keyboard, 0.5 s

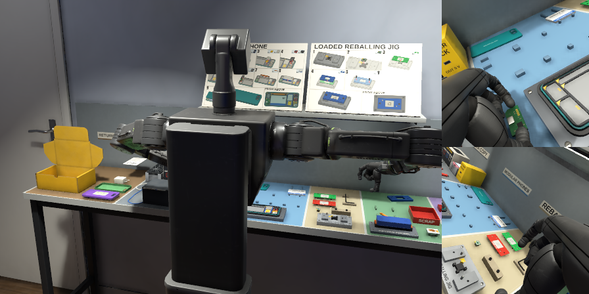R 503 496 1304, -25 94 22, -27 -29 92, 39, tips 13 4 96, 13 75 97, 5 37 62, -8 34 56, -18 33 50. L 24 636 1481, 35 93 -13, -33 0 -94, 17, tips 14 -18 91, 14 -59 92, 5 -37 57, -8 -34 51, -18 -33 46. Base. Camera 667, 0 26 96, 100 0 0

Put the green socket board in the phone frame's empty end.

L> d50 s28 q3 x15 thumb 0 -1 0 ring 0 -1 -1 little 0 -1 -2
